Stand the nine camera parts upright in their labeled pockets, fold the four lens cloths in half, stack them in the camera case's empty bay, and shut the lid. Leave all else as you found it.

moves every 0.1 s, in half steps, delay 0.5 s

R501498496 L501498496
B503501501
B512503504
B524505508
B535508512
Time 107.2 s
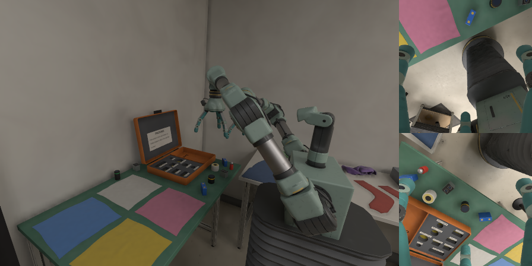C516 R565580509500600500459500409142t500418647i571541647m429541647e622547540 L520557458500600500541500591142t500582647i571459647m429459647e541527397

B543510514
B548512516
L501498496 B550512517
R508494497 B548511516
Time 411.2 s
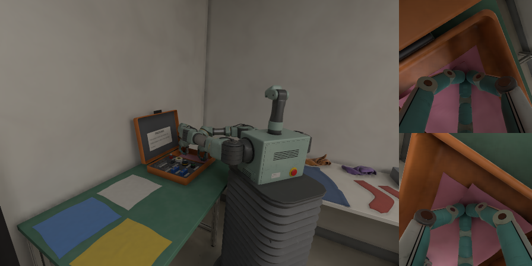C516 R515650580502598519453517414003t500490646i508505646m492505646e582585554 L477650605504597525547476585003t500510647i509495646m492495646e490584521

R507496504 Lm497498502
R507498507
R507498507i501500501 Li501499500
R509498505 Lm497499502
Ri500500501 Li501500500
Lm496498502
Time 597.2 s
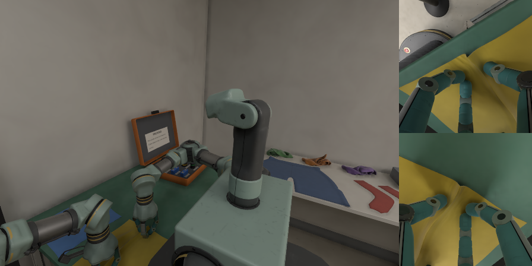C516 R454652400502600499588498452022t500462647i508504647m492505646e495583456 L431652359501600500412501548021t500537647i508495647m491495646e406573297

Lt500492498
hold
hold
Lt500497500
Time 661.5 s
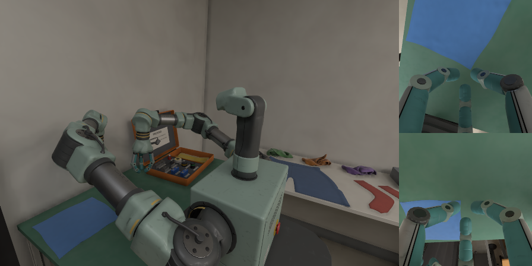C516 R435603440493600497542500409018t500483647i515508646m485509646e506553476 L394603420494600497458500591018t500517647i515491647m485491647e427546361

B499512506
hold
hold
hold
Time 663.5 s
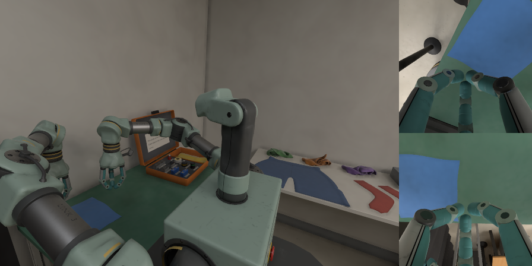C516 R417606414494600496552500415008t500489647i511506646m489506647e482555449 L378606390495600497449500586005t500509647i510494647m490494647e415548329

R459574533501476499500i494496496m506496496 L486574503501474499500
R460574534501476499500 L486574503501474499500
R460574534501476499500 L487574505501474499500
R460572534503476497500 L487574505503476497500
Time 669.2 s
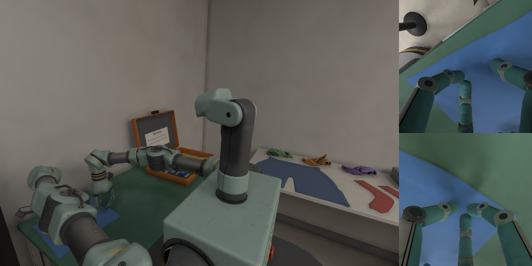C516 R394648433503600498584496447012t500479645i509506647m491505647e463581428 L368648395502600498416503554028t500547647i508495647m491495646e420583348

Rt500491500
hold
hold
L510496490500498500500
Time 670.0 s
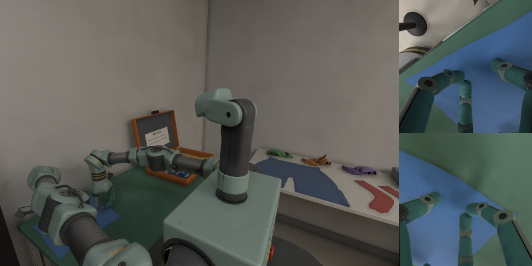C516 R394648433503600498584496447028t500454647i509505647m492505647e463581428 L368648395502600498416503554028t500547647i508495647m491495646e420583348

R504498490 L508498483 B501500497
R505496488 L508496483501498501500 B502500497
R505496488 L507496484 B502500496
R502498489500498500500 L507498484500498500500 B501500497
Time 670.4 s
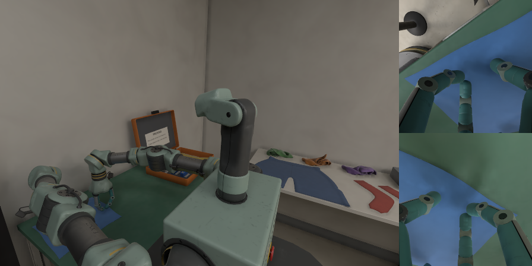C516 R394648433503600498584497446028t500454647i509505647m492505647e463581428 L369648395502600498416503554028t500547647i508495647m491495646e420583348

R502498489 L507498484500498500500 B501500497
R505496488 L508496486 B501500497
R507496490 L505496486500498500500 B501500497
R505498491500498500500 L505498488
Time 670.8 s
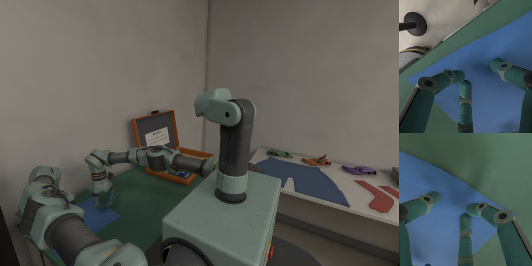C516 R394648433503600498584496446028t500454647i509505647m492505647e463581428 L368648395502600499416502554028t500547647i508495647m491495646e415580343

R504498493 L507498490 B501500498
hold
L505496494
hold
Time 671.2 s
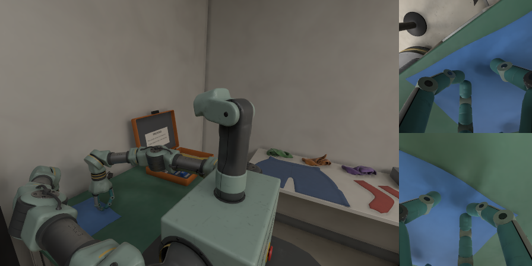C516 R394648433503600498584496446028t500454647i509505647m492505647e463581428 L369648394502600499416502554028t500547647i508495647m491495646e412579340

R508496497
hold
hold
hold
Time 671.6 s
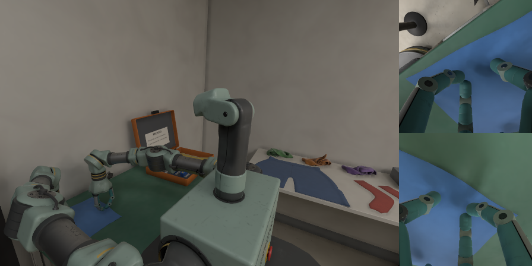C516 R394648433503600498584496447028t500454647i509505647m492505647e463581427 L369648394502600498416503554028t500547647i508495647m491495646e411578339

R507500498
L506500497
R506504497 L506504497
R506504497 L506506497
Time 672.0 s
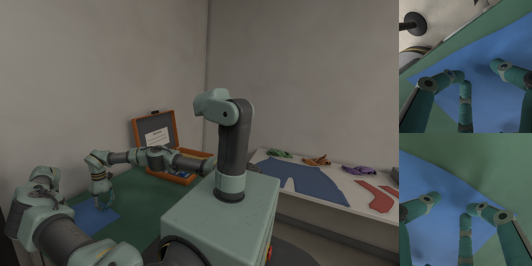C516 R394648433503600498584496447028t500454647i509505647m492505647e463581428 L369648394502600498416503554028t500547647i508495647m491495646e411578339

R504508498 L505508494
R504508498 L505508494
R504508498 L505508494
R506508497 L504508496
R507506498 L506506497
R507506498 L506506497
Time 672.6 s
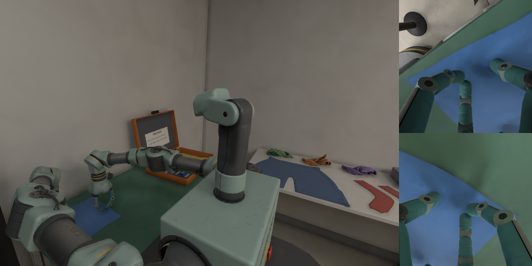C516 R394649433503600498584496447028t500454647i509505647m492505647e462582427 L369649394502600498416503554028t500547647i508495647m491495646e411579340

hold
L506502497
R508502497
hold
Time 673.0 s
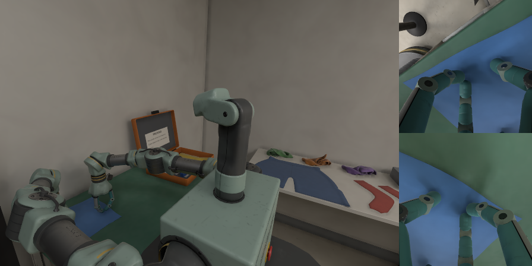C516 R393651433503600498584496447028t500454647i509505647m492505647e462583426 L369651394502600498416503554028t500547647i508495647m491495646e411580340

hold
hold
Lt500490500
hold
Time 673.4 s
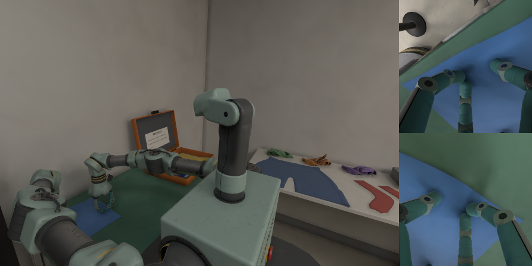C516 R393652433503600498584497447028t500454647i509505647m492505647e462584425 L368652394502600499416502554028t500546647i508495647m491495646e411581340

Lt500489500
hold
hold
hold
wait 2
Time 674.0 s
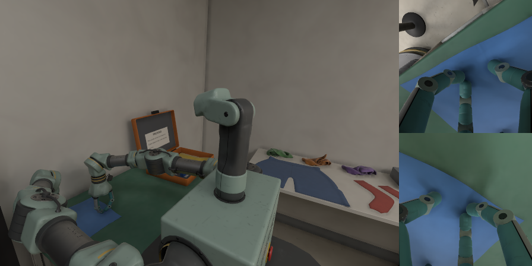C516 R393652433503600498584497447027t500454647i509505647m492505647e462584425 L368652394501600499416502554025t500542647i508495647m491495646e411581340

R508502497
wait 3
Rt500510500
hold
Rt500510500
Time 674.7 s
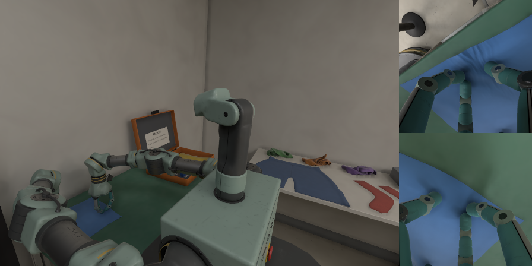C516 R393652433502600498584497447027t500455647i509505647m492505647e462584426 L368652395501600499416502554022t500538647i508495647m491495646e411581340

hold
hold
hold
hold
hold
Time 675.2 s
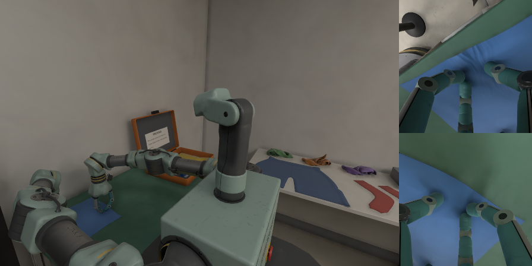C516 R393652433502600498584497447025t500459647i509505647m492505647e461584425 L368652395501600499416502554022t500538647i508495647m491495646e411581340

hold
R513502495
L510500493
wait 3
Lt500491500
Lt500492501
Lt500492500
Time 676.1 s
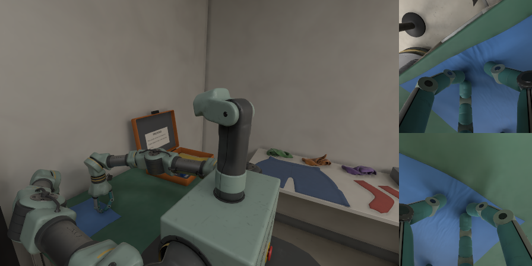C516 R393652433502600498585497447023t500462647i509505647m492505647e462584425 L368652395501600499416502554022t500537647i508495647m491495646e411581340

L508502494t500490499
Lt500489498
Lt500490498
hold
hold
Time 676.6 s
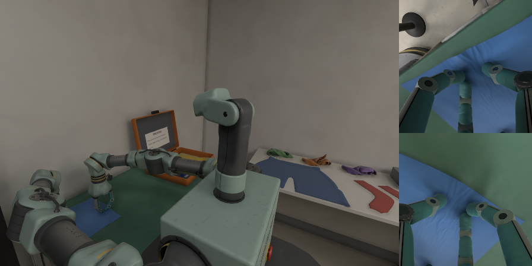C516 R393652433502600498585497447023t500462647i509505647m492505647e462584425 L368652394501600499416502554020t500534648i508495647m491495646e411580340

hold
Lt500497500
Rt500508501
hold
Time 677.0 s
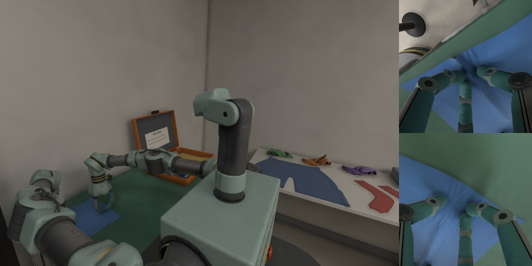C516 R393652433502600498585497447022t500462647i509505647m492505647e462584425 L368652394501600499416502554014t500526647i508495647m491495646e411580340

R513502495t500509500
Rt500512499
Rt500512498
Rt500512498
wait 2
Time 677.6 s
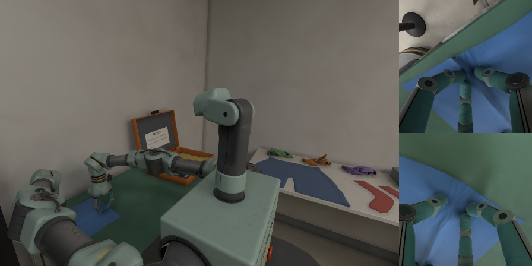C516 R392651433502600499585498447021t500464649i509505647m492505647e462583425 L368652394502600499416502554013t500524647i508495647m491495646e411580340

hold
hold
R511498494 L508498494
R510494495 L508494494
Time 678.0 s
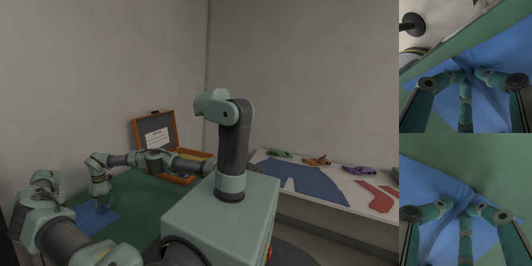C516 R393651433502600498585497447016t500472648i509505647m492505647e462583426 L368652394502600499416502554013t500523647i508495647m491495646e411580340

R510490495 L508490494
R508488497 L507488496
hold
R510492498501500501500
L507496496
R507496498
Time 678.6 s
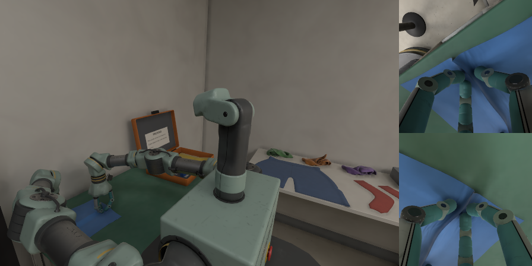C516 R393652433503600498585497447012t500477647i509505647m492505647e462584426 L368652394502600499416502554012t500523647i508495647m491495646e411580340

hold
hold
hold
hold
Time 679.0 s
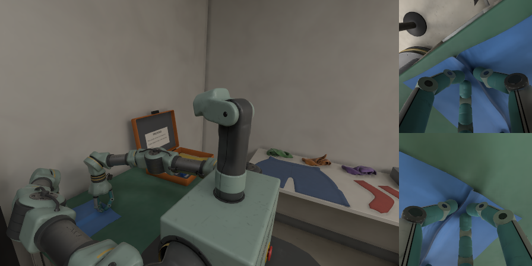C516 R393650433503600498584496447011t500479647i509505647m492505647e462583426 L368651394502600498416503554011t500521647i508495647m491495646e411580340

hold
L508496497
hold
hold
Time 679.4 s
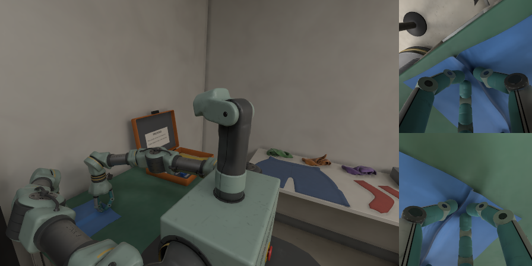C516 R393650433503600498584497447011t500479647i509505647m492505647e462583427 L369650394502600498416503554011t500521647i508495647m491495646e411580340

hold
Lt500507499
Lt500508500
Lt500509500
Lt500510501
Lt500510500
Lt500510500
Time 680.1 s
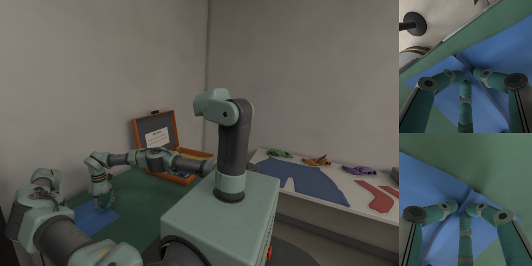C516 R393650433503600498584497447011t500479647i509505647m492505647e462583426 L369650394502600498416503554011t500521647i508495647m491495646e411579339

Lt500510500
Lt500508500
hold
hold
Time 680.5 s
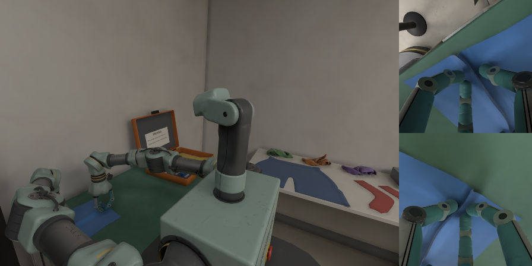C516 R393650433503600498584497447011t500479647i509505647m492505647e462583426 L369650394502600498416503554017t500530647i508495647m491495646e411579339

hold
hold
Rt500493499
hold
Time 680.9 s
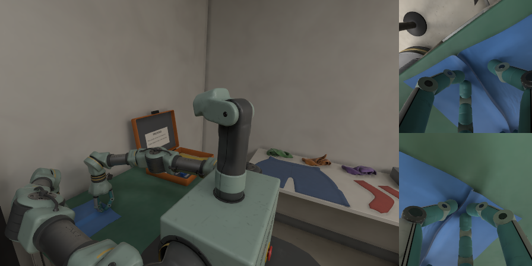C516 R393650433503600498584497447011t500479647i509505647m492505647e462583426 L369650394502600498416503554027t500544647i508495647m491495646e411579339

Rt500492500
Rt500491501
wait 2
Rt500498500
hold
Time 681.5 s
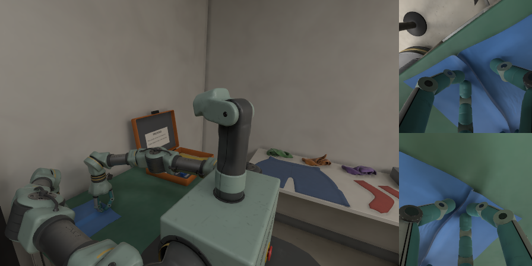C516 R393650433503600498584497447015t500474646i509505647m492505647e462583426 L369650394502600498416503554028t500546647i508495647m491495646e411579339

hold
R507502498 L504502496
R507506498 L504506496
R507508498 L504508496
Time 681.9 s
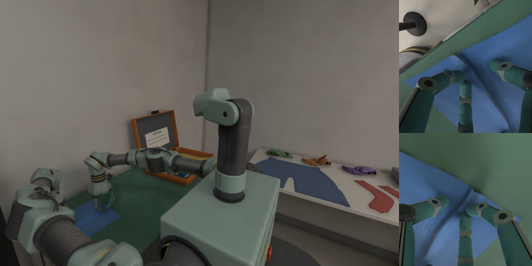C516 R393650433503600498584497447021t500464647i509505647m492505647e462583426 L369650394502600498416503554028t500546647i508495647m491495646e411579339

R507506498 L506506497
hold
R508502497
hold
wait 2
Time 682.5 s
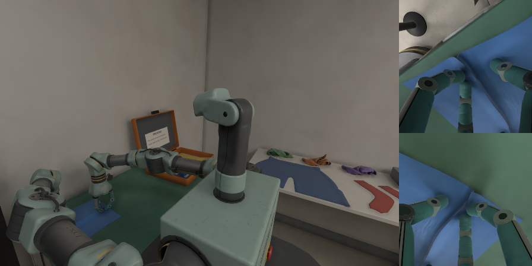C516 R393651433503600498584497447021t500464647i509505647m492505647e462583426 L369652394502600498416503554028t500546647i508495647m491495646e411580340

Lt500491501
Lt500492501
Lt500491501
R508500497 Lt500490500
Lt500489500
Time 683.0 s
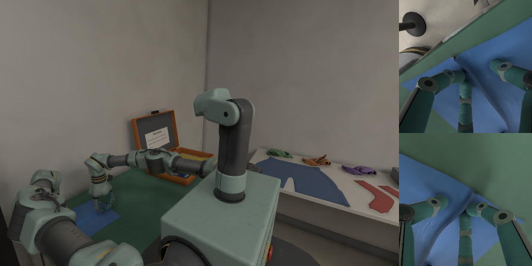C516 R393652433502600499584497447021t500465647i509505647m492505647e462584426 L369652394502600499416502554028t500546647i508495647m491495646e411581340

Lt500489499
Lt500489499
Lt500489499
Lt500489499
Lt500489498
